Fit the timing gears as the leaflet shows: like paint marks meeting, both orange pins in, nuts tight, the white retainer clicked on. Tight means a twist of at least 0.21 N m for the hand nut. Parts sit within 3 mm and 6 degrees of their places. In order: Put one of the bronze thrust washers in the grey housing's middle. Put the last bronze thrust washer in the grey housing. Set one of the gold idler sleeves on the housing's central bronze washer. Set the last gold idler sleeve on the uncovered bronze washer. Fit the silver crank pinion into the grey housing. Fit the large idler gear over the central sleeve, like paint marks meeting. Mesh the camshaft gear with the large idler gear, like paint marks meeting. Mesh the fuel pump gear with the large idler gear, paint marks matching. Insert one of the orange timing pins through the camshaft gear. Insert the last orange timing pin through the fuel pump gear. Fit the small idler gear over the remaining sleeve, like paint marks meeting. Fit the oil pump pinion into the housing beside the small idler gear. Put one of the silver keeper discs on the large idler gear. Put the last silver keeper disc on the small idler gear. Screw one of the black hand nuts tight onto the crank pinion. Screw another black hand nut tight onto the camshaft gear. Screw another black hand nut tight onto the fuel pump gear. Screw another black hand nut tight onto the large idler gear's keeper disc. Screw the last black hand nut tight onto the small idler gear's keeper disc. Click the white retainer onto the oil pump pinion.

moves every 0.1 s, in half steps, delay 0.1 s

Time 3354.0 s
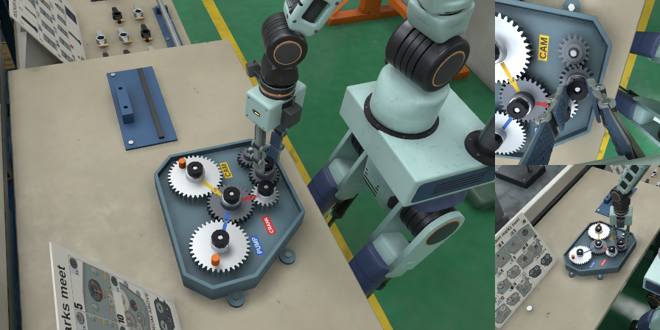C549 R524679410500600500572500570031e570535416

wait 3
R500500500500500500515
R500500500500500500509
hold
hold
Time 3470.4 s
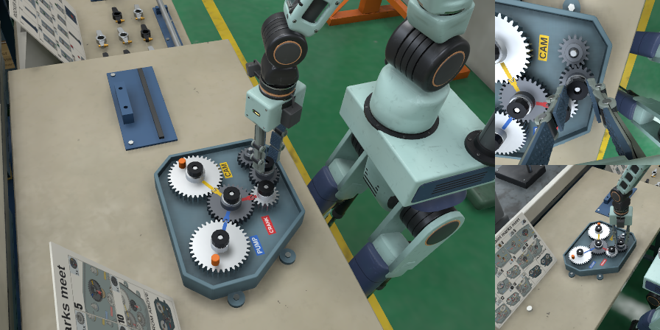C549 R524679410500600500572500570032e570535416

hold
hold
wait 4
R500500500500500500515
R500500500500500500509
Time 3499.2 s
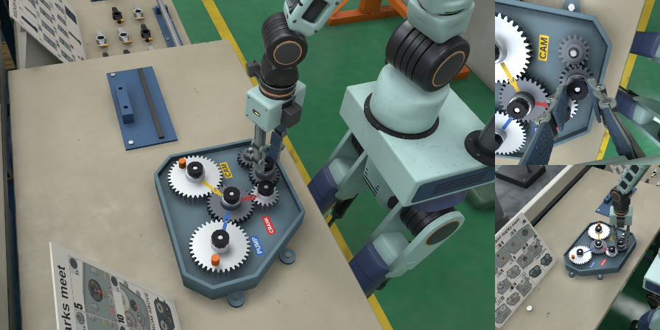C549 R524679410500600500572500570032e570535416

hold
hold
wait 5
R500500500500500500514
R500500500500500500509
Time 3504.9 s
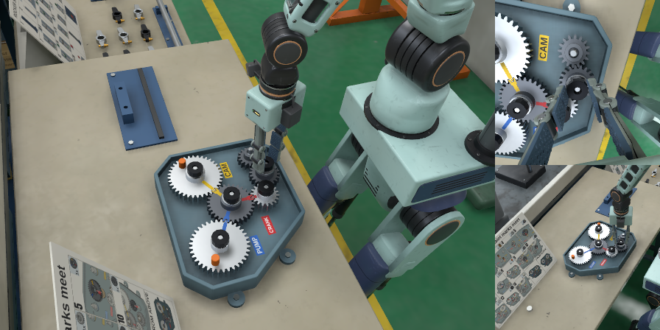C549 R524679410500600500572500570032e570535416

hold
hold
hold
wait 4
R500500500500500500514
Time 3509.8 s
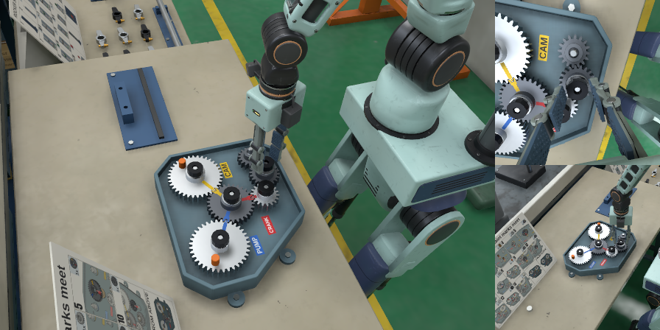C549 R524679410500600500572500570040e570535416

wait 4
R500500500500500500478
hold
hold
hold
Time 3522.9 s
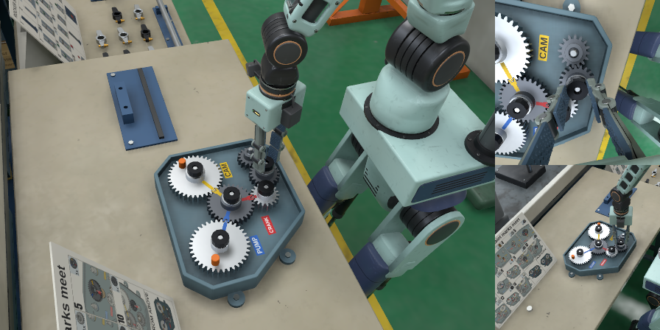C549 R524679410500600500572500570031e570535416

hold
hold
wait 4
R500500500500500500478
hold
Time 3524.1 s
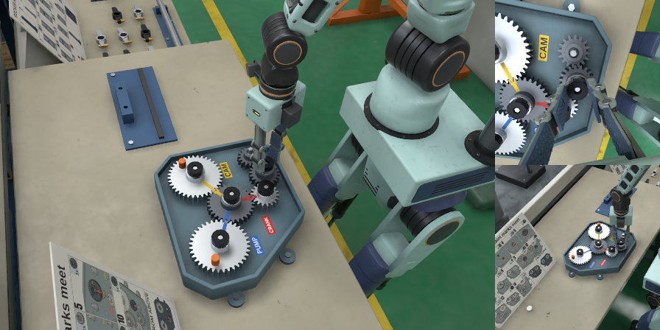C549 R524679410500600500572500570032e570535416

hold
hold
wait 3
R500500500500500500514
R500500500500500500509
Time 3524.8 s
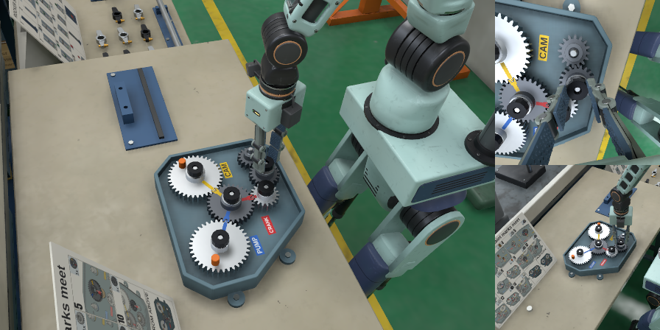C549 R524679410500600500572500570032e570535416

hold
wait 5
R500500500500500500478
hold
hold
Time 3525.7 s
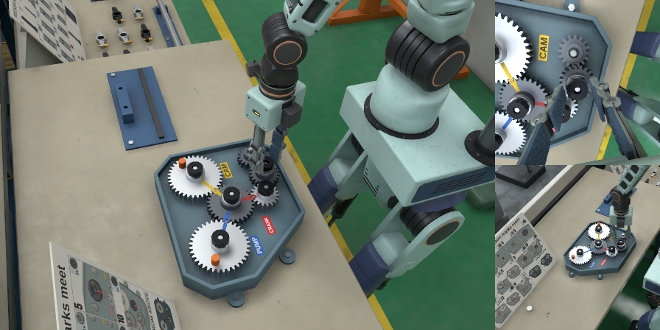C549 R524679410500600500572500570040e570535416

hold
hold
hold
hold
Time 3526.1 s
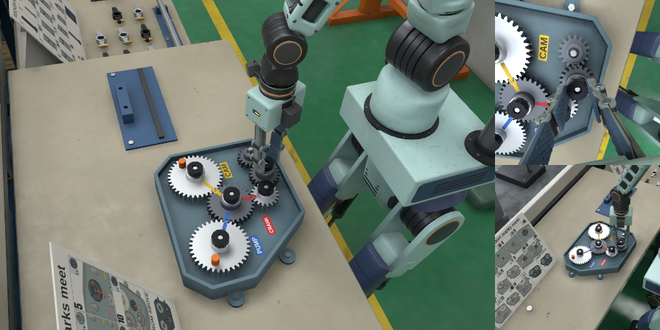C549 R524679410500600500572500570032e570535416

hold
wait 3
R500500500500500500514
R500500500500500500509
hold
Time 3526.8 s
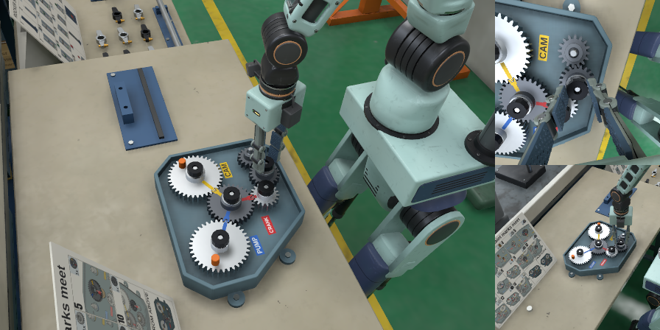C549 R524679410500600500572500570038e570535416

hold
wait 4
R500500500500500500478
hold
hold
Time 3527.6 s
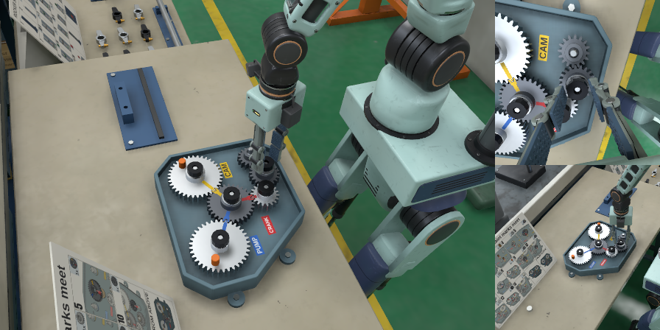C549 R524679410500600500572500570035e570535416

hold
hold
hold
hold
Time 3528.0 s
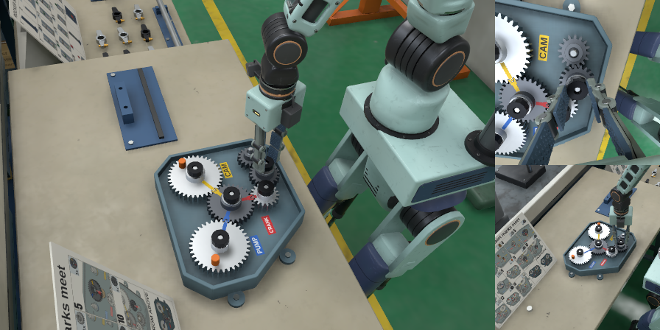C549 R524679410500600500572500570031e570535416

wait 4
R500500500500500500515
R500500500500500500509
hold
hold
hold
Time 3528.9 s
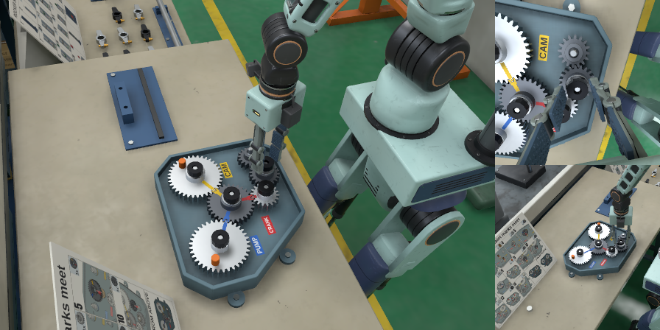C549 R524679410500600500572500570040e570535416

hold
hold
hold
R500500500500500500478
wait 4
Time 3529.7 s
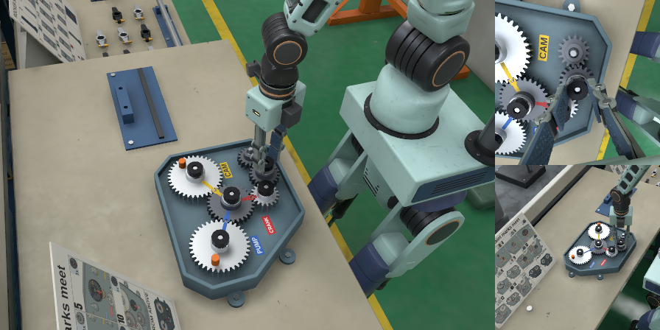C549 R524679410500600500572500570032e570535416

hold
hold
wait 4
R500500500500500500514
R500500500500500500509
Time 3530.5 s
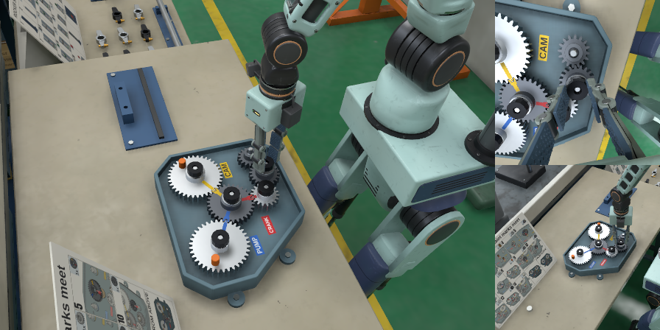C549 R524679410500600500572500570031e570535416

hold
hold
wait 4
R500500500500500500478
hold
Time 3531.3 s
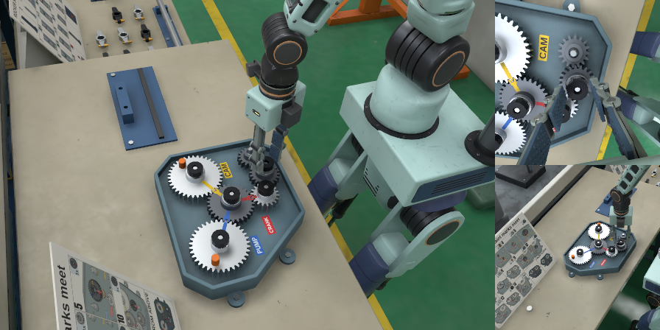C549 R524679410500600500572500570040e570535416

hold
hold
hold
hold
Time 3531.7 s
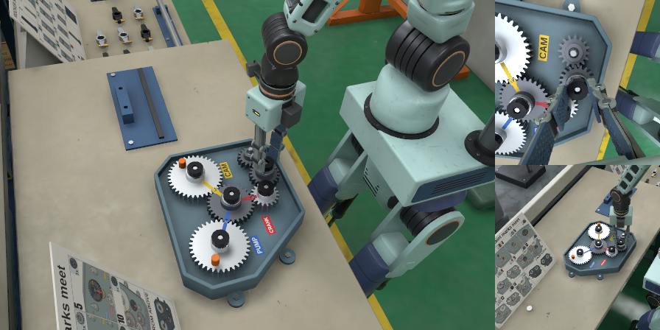C549 R524679410500600500572500570032e570535416

hold
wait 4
R500500500500500500515
R500500500500500500509
hold
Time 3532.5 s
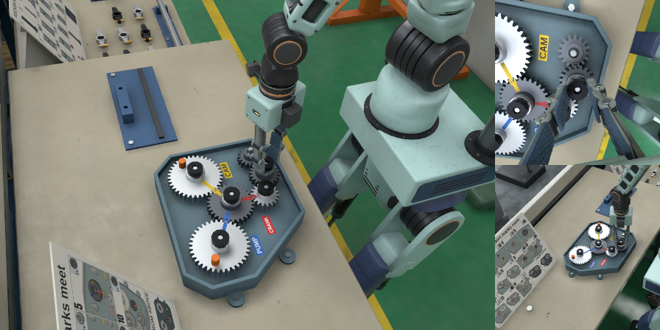C549 R524679410500600500572500570033e570535416

hold
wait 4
R500500500500500500478
hold
hold
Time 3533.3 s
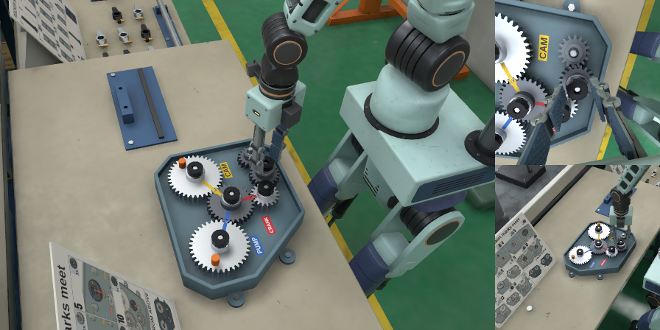C549 R524679410500600500572500570038e570535416

hold
hold
hold
hold
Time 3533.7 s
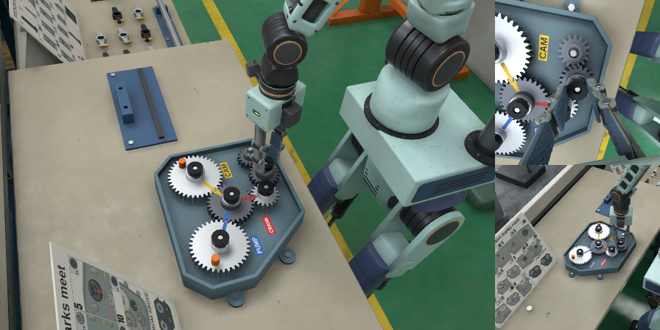C549 R524679410500600500572500570031e570535416

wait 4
R500500500500500500515
R500500500500500500509
hold
hold
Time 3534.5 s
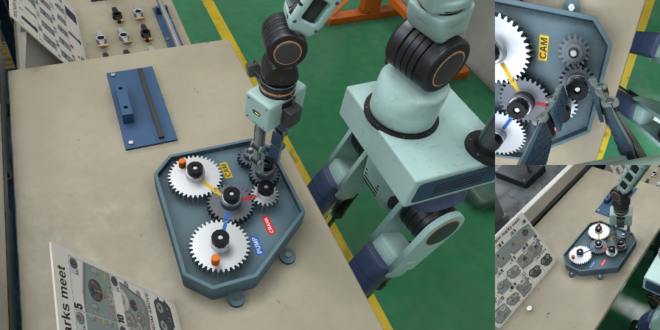C549 R524679410500600500572500570041e570535416

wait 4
R500500500500500500478
hold
hold
hold
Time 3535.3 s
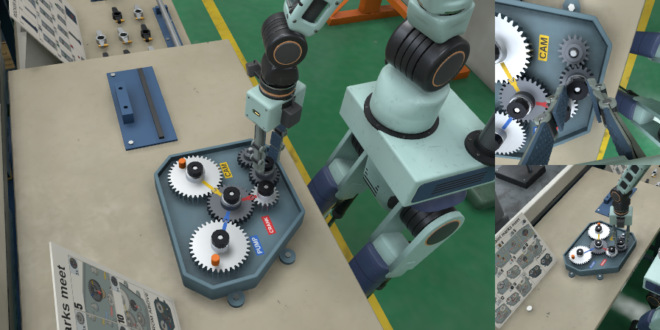C549 R524679410500600500572500570032e570535416

hold
hold
hold
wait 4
R500500500500500500515
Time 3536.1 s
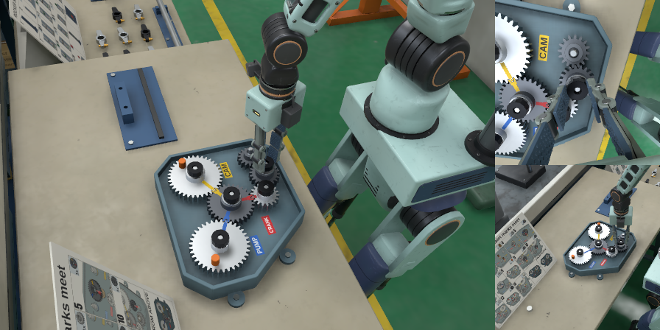C549 R524679410500600500572500570031e570535416

R500500500500500500509
hold
hold
hold
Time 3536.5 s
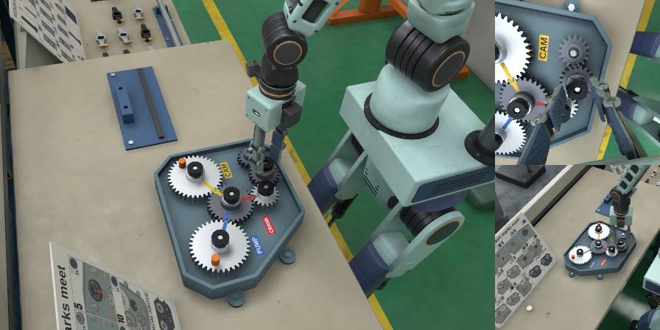C549 R524679410500600500572500570040e570535416

hold
hold
hold
R500500500500500500478
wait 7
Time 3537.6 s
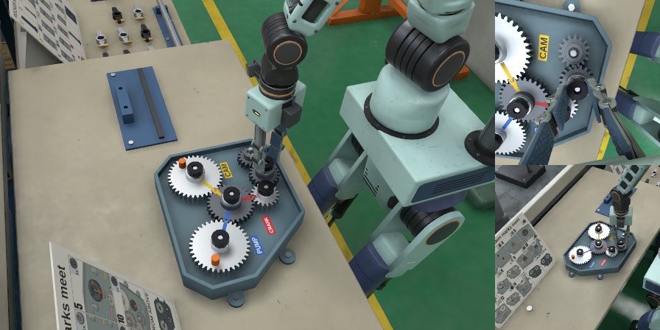C549 R524679410500600500572500570032e570535416

hold
hold
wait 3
R500500500500500500514
R500500500500500500509
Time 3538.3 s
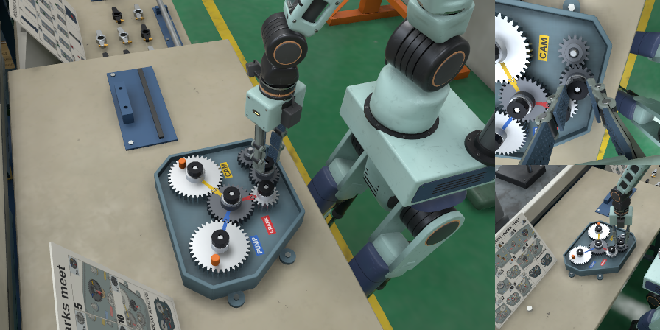C549 R524679410500600500572500570031e570535416

hold
hold
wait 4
R500500500500500500478
hold
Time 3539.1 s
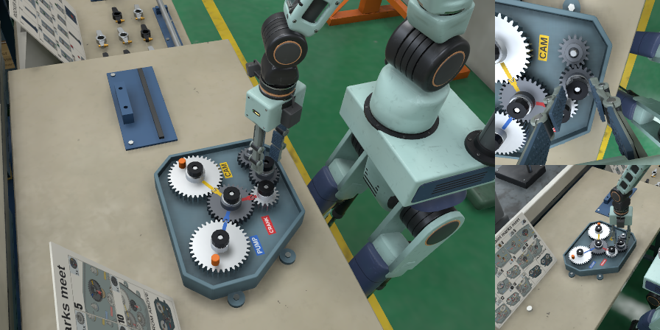C549 R524679410500600500572500570040e570535416

hold
hold
hold
hold
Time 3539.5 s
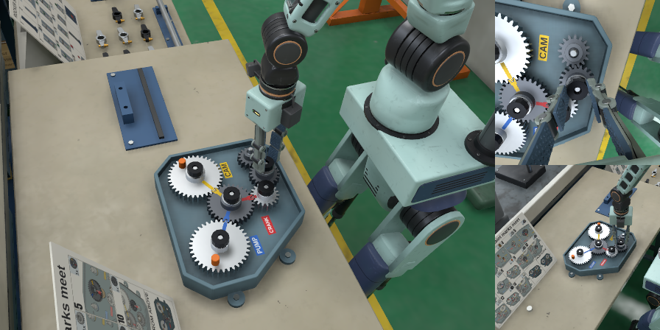C549 R524679410500600500572500570032e570535416

hold
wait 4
R500500500500500500514
R500500500500500500509
hold
